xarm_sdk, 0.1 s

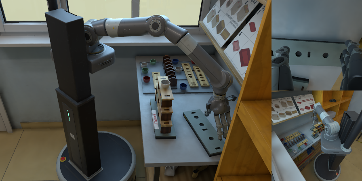R 294 -711 83, 6 -8 -100, -48 -88 4, 152, tips 0 -93 176, 30 90 179, 0 90 178, -30 90 178. Base. Camera -738 -1117 1015, 59 57 -58, 70 -71 1
arm.set_servo_cartesian([294.4, -711.1, 82.7, 177.8, -5.0, -28.4])
arm.set_gripper_position(850)
arm.move_thumb(0.0, -92.9, 175.9)
arm.move_index(30.3, 89.7, 178.9)
arm.move_middle(0.0, 90.0, 178.3)
arm.move_ring(-30.3, 90.2, 178.2)
base.move(0.0, 0.0, 0.0)

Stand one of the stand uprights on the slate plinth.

arm.set_servo_cartesian([304.8, -742.8, 79.6, 179.0, -12.7, -30.1])
arm.move_thumb(0.0, -92.5, 176.1)
arm.move_index(30.3, 90.4, 178.7)
arm.move_middle(0.0, 90.1, 178.3)
arm.move_ring(-30.3, 90.1, 178.2)
